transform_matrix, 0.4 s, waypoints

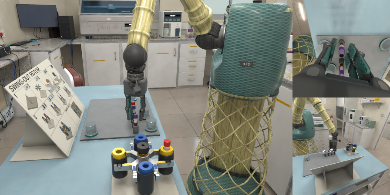R 695 -366 93, 0 0 -100, 28 -96 0, 34. Camera 1387 5 475, -84 -40 -37, -43 90 1
matrix: 0.961 0.275 -0.002 0.695 0.275 -0.961 -0.002 -0.366 -0.002 0.002 -1.000 0.093; gripper: 0.034

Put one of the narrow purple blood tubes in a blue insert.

matrix: 0.961 0.275 -0.001 0.695 0.275 -0.961 -0.002 -0.366 -0.002 0.002 -1.000 0.093; gripper: 0.001
